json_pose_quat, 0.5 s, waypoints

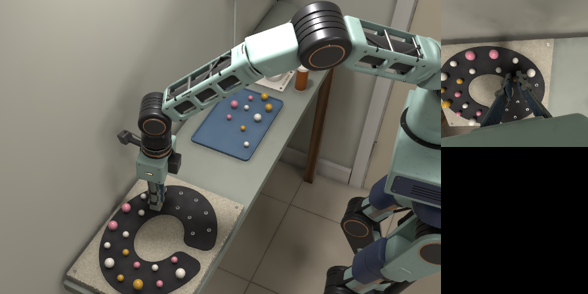R 582 301 48, 8 1 -100, 11 -99 0, 13. Base. Camera 164 1004 1108, 24 -63 -74, -94 -35 0
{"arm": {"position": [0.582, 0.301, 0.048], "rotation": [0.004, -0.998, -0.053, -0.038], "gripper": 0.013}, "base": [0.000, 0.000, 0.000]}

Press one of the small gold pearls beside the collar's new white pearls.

{"arm": {"position": [0.582, 0.301, 0.043], "rotation": [0.002, -0.998, -0.052, -0.035], "gripper": 0.000}}
